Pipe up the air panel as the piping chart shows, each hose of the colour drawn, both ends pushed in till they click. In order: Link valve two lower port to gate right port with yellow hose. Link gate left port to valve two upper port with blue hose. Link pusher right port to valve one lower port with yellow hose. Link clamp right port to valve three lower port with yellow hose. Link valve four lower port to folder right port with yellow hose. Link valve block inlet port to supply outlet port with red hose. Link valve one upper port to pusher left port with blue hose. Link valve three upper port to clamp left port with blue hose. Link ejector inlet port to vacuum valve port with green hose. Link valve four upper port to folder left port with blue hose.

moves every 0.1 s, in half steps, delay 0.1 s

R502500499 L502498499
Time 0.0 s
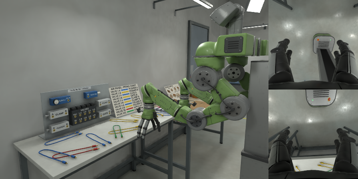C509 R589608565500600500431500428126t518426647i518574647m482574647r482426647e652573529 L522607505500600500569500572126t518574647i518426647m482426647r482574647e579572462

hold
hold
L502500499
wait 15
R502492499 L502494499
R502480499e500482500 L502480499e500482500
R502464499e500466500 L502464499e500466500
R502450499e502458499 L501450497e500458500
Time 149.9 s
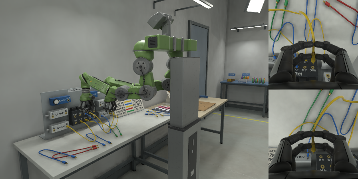C509 R447608618501600500436500423000t519493631i518507631m482511629r482488630e527556619 L411595575500600500436500423000t519508631i518493632m482490629r482512629e484555554

B515535501
B512528501
B509521500
B506514500
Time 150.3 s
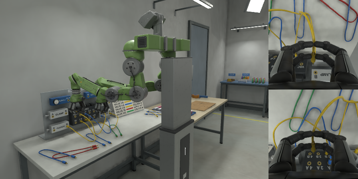C509 R433608611501600500436500423000t519493631i518507631m482511629r482488630e510556610 L396595568500600500436500423000t519508631i518493632m482490629r482512629e467555546

B503507500
hold
hold
hold
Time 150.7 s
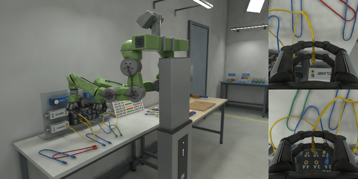C509 R432607610500600499436500423000t519493631i518507631m482511629r482488630e508556609 L395595568500600500436500423000t519508631i518493632m482490629r482512629e466555545

hold
hold
hold
R487500511 L488498512
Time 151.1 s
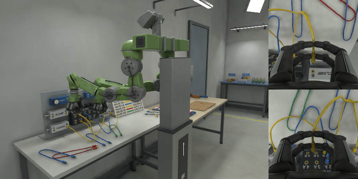C509 R431608610501600500436500423000t519493631i518507631m482511629r482488630e508556609 L395595567500600500436500423000t519508631i518493632m482490629r482512629e465555545

R472502525 L475498526e469484515
R456510537497500504500 L457504539
R450518540495500507500 L446512544501502502500
R467528527489500514500 L452522539
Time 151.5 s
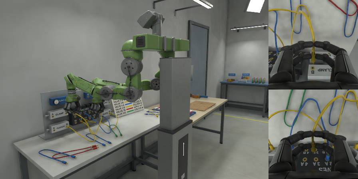C509 R424609615500600498436498423000t519493631i518507631m482511629r482488630e502553611 L388596573500600500436500423000t519508631i518493632m482490629r482512629e459553548

R488534512484500521500 L470530526
R504532505479500526500 L487526515
R510520502475500526500i500468471 L498516510
R510516502474500524500 L503506505
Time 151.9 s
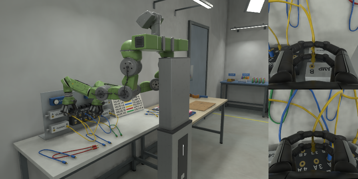C509 R420616618484597483438476425000t519493631i518507631m482511629r482488630e507561617 L381602578500600500435500424000t519508631i518493632m482490629r482512629e452554551

R506516504474500524500
R500520504477500520500 L500500500
R493522503479500517500
R483526502487500511500
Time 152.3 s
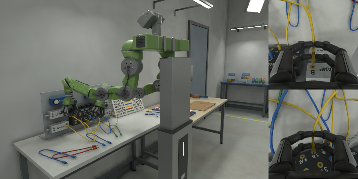C509 R420620618471590468442457430000t519493631i518507631m482511629r482488630e513566620 L381603579499600500435500424000t519508631i518493632m482490629r482512629e452555552

R477530502494500505500
R479524502
R486516503
R496508500
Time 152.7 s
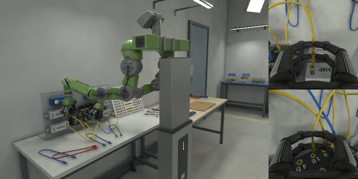C509 R414626619469588464444452432000t519493631i518507631m482511629r482488630e509566622 L380603579499600500435500424000t519508631i518493632m482489629r482512629e452555551

hold
hold
R503498501
hold
hold
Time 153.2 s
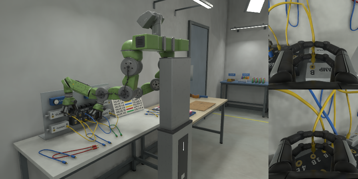C509 R414626619468588464444452432000t519493631i518507631m482511629r482488630e509566622 L381603579499600500435500424000t519508631i518493632m482489629r482512629e452555551

hold
hold
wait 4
R501496506 L497496508
R495496513 L492496515
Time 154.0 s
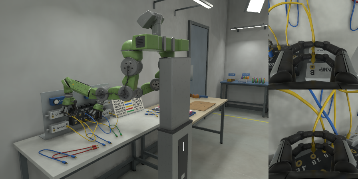C509 R414626619468588464444452432000t519493631i518507631m482511629r482488630e509566622 L380603579499600500435500424000t519508631i518493632m482489629r482512629e452555551

R491496513501500502500 L490496516
R492498511 L493498512501500502500
R495496507504502503500 L495496507504500505500
R498496505504504505500 L498496505505500506500
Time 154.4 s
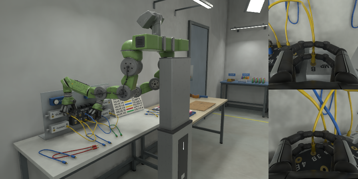C509 R412626621468588465444453432000t519493631i518507631m482511629r482488630e507565623 L378603582498600501435500424000t519508631i518493632m482489629r482512629e450554553

R498496505 L496494506504500505500
R493494508 L494494510
R488492512 L489492514
R486492516 L486492516501500502500
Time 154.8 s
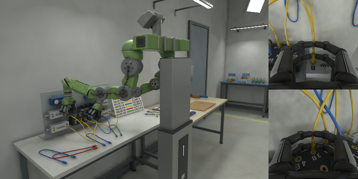C509 R411626622466588467444453432000t519493631i518507631m482511629r482488630e507565623 L377602582497600503435500424000t519508631i518493632m482490630r482512629e450554553

R482490518 L483488519
R479488521 L480486523
L479488521
R484490517 Lm500529475
